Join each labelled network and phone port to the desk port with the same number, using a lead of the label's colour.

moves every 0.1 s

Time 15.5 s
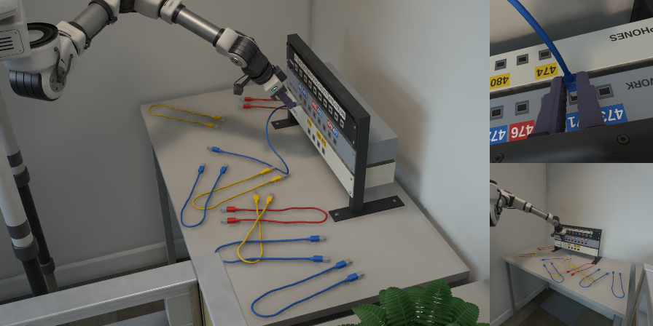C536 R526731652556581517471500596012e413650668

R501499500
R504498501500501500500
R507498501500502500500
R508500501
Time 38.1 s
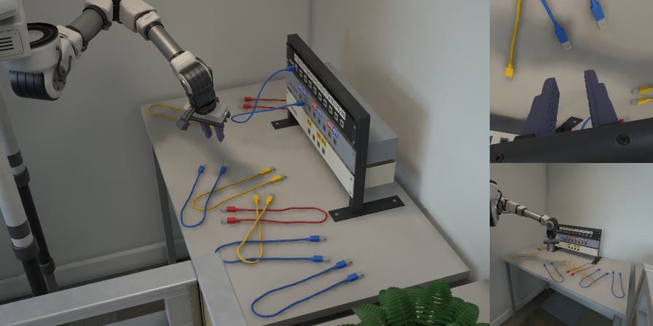C536 R472742624514594530410500543028e408659672

R502531490500484500500
R502523500500486500500
R501512504500492500500
hold
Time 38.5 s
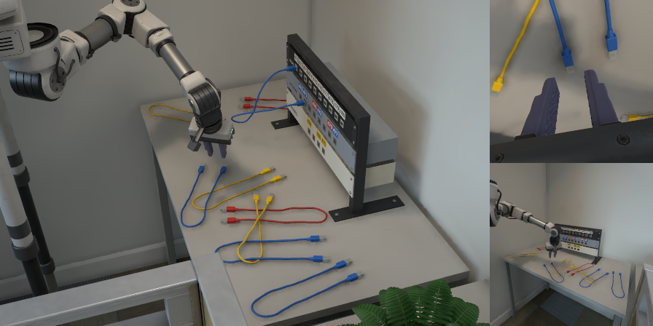C536 R473752622508594532403499526028e415666669

hold
R500500500
R500502501501500499500
R502509503505501498500
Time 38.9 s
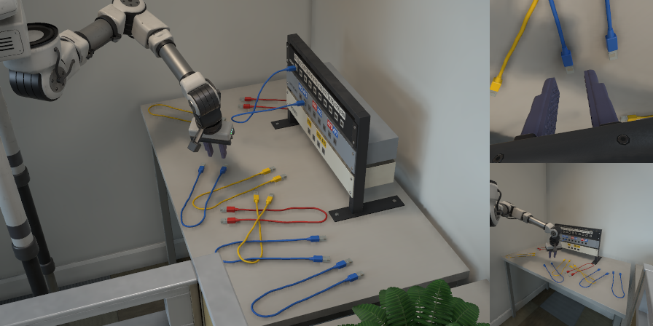C536 R473753622509594533403500526028e415666670

R503517505510502497500
R505523506513503496500
R505525507514503496500
R504524507513502496500
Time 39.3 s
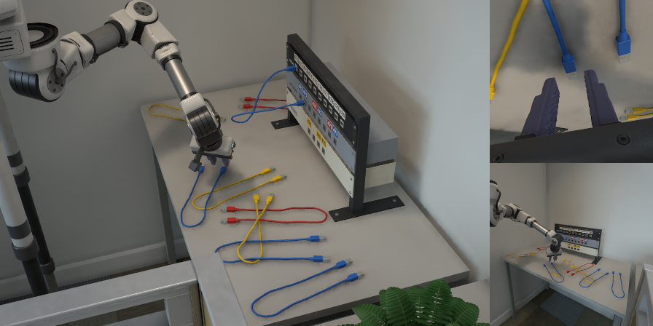C536 R475762625515586549404500529028e423670665

R503522505509502497500
R502519503505501498500
R501516502e502513498
R500510501
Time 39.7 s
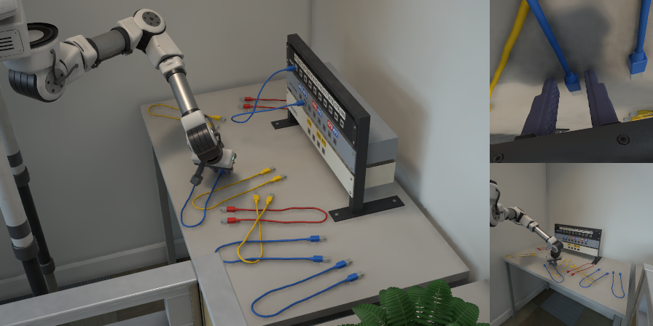C536 R476769626518582554405501530028e427675662

hold
hold
R500501500
R500501500500500501472
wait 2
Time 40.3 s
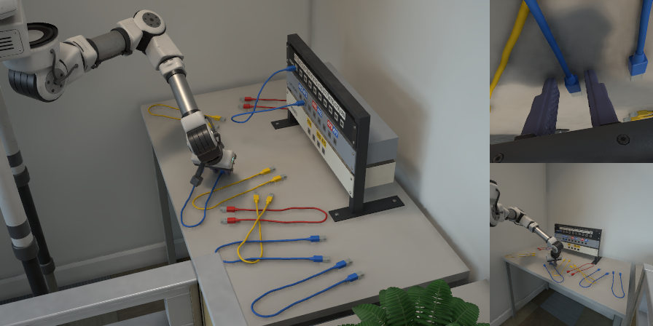C536 R476769626518582555405500530024e427676662

hold
hold
hold
R499500501500500500500
hold
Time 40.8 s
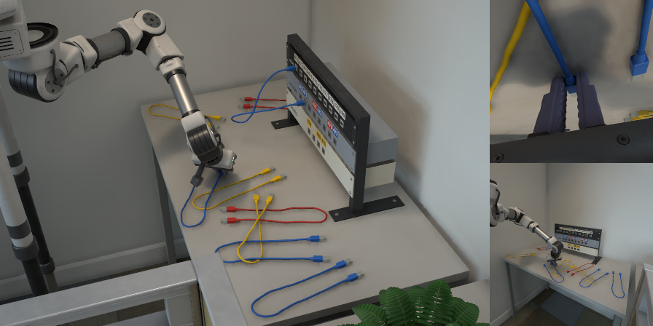C536 R476769626518582555405501530012e427676662

hold
hold
R504487502500504500500
R510474504500509500500
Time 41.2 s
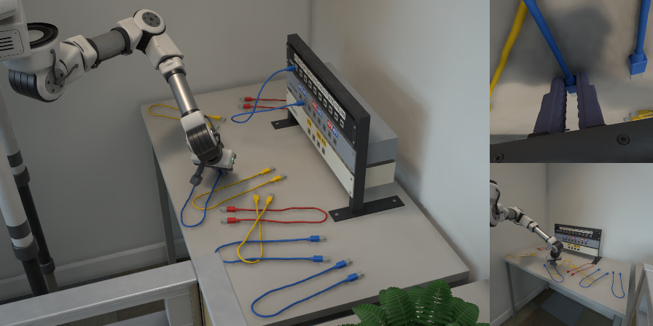C536 R476768627519582554405501532012e427674662

R520469507500516500500
R527471509500521500500
R532470512500525500500
R533466513499527500500
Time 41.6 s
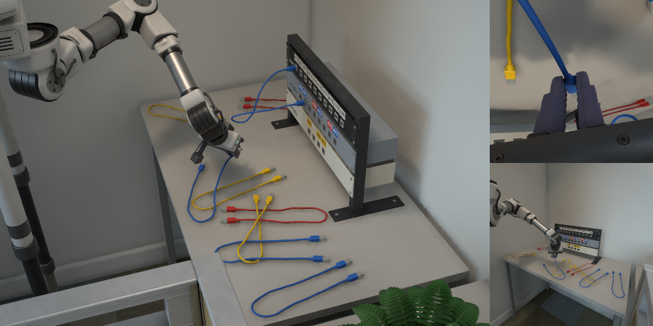C536 R486755630533582547418500557012e422660665

R533460515499527500500
R533456517500526500500
R532454519500525499500e467471509
R530455522500524499500e465486512
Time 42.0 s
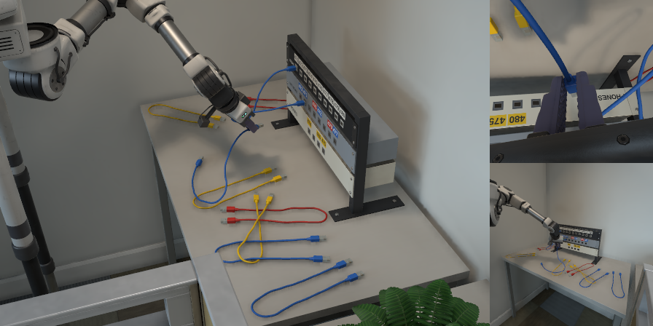C536 R500737637548582532445500583012e411644667

R525461531500519499500e465501515
R522469540501514499500e472502511
R519483541501508498500
R519495535501505498500
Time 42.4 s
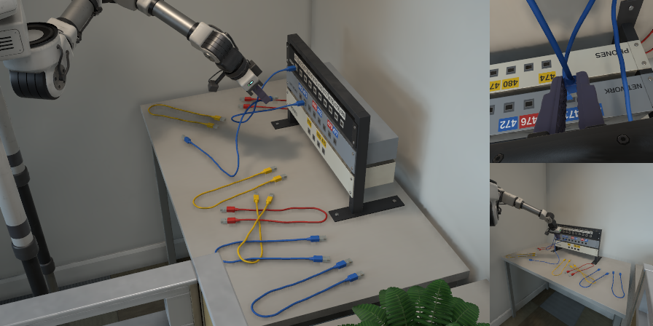C536 R509724652555581521464500593012e400644672

R521506525500504499500
R523512517500505500500
R523514511500504500500
R521513507500504500500
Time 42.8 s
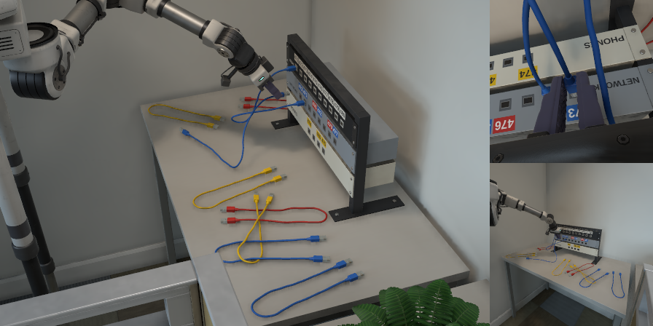C536 R519728660557580518469501595012e404648672

R512508504
R504503501
hold
hold
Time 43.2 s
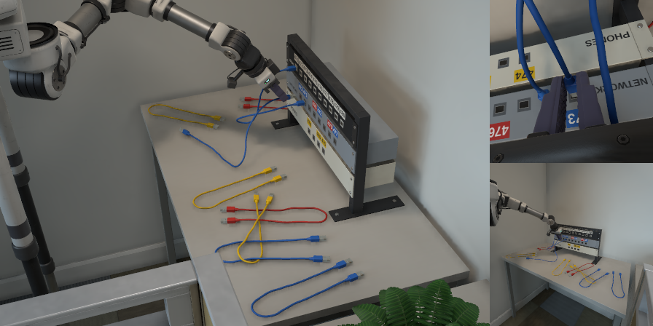C536 R522730661557580517471501596012e406651671

hold
hold
hold
hold
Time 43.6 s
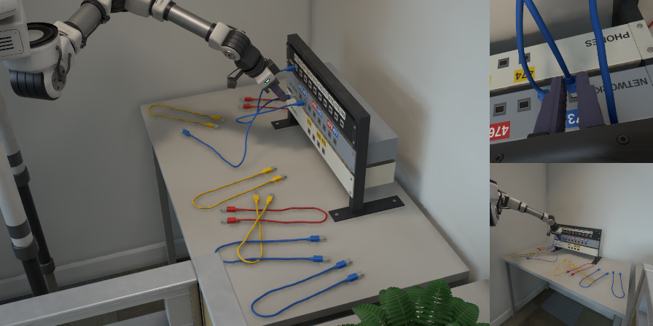C536 R522730661557580517471501596012e406651671

R506501500
R511502500
R511503501
R509503501
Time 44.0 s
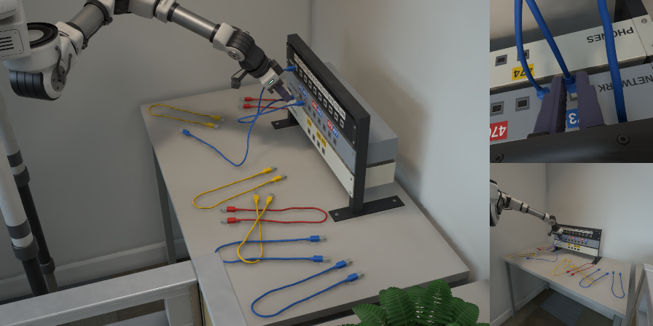C536 R525730661557580517471501596012e409652671

R507501502500500499500
R507500502
hold
R504500501
